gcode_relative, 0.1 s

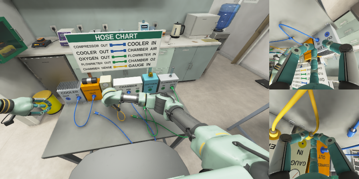R 587 120 902, 53 23 -82, -24 96 11, 8, tips 0 -25 145, 5 2 147, -5 1 147. L 498 431 1029, 52 -29 -80, 33 93 -13, 18, tips 0 34 147, 8 -4 147, -8 -4 147. Base. Camera 107 -9 1485, 70 -11 -70, -15 -99 0

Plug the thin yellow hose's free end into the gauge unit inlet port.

T1 G91 G1 X-0.5 Y1.8 Z0.3 A0.1 B0.5 C-3.2 S24.1
T2 G91 G1 X0.0 Y0.0 Z0.0 A0.0 B0.0 C0.0 S17.3
